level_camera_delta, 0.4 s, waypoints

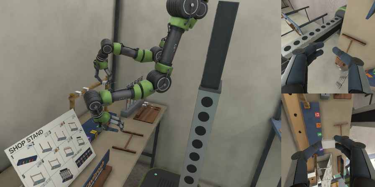R -189 447 1327, 27 96 2, 93 -25 -27, 28, tips 0 -22 145, 12 23 147, -12 23 146. L -57 578 971, 75 61 26, -66 66 35, 22, tips 0 20 145, 12 -19 147, -12 -19 146. Base. Camera 794, 4 36 93, 99 -10 0

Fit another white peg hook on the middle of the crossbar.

R422488480495508501485t500508497i500492498m500494499 L500501500500500500499t500500500i500500499m500500500 B500500500
